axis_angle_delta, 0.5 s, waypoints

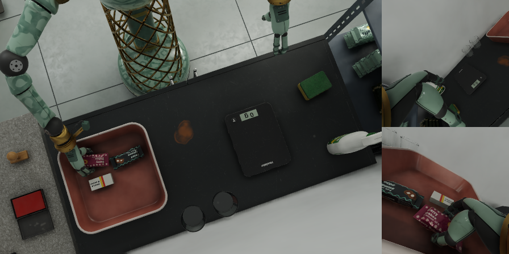R 498 -312 20, 9 26 -96, 97 -24 3, 42, tips 13 11 105, 18 67 105, 3 66 105. L 373 303 330, 0 0 -100, -100 0 0, 81, tips 13 10 103, 18 -89 104, 3 -89 105. Camera 646 -22 1248, -12 5 -99, 33 95 1

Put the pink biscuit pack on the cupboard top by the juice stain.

right position: 0.1 0.2 2.7; gripper: 1.8; thumb: 0.0 1.1 -0.1; index: 0.0 -0.8 -0.1; middle: 0.0 -0.7 -0.1
left position: 0.0 0.0 0.0; rotation: -0.07 -1.00 0.07 0.1
